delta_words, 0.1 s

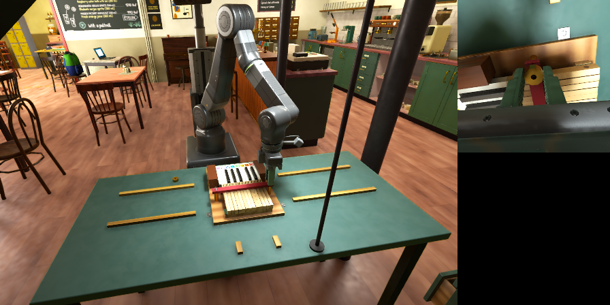R 129 496 686, 0 100 0, 8 0 -100, 24. Base. Camera 1323, -2 49 87, 100 3 0

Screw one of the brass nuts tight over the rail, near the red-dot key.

R right 1 up 1 cw 26 close 6
